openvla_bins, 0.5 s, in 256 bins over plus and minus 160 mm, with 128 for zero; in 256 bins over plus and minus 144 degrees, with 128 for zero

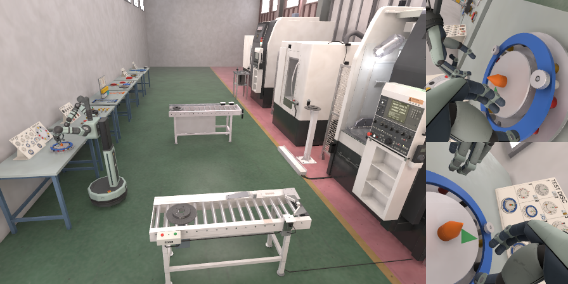R -2051 -49 3305, -16 90 39, -58 23 -78, 37, tips 12 15 104, 20 64 105, 5 64 105, -8 34 55. L -1982 39 3154, -25 90 36, 32 43 -85, 35, tips 12 -16 104, 20 -63 105, 5 -63 105, -8 -34 55. Base. Camera 2307, 1 -91 -41

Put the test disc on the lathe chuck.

111 128 168 130 94 121 116 128 128 128 128 128 128 128 128 128 128 128 128 126 141 138 128 124 130 110 128 128 128 128 128 128 128 128 128 128 128 128 128 128 128
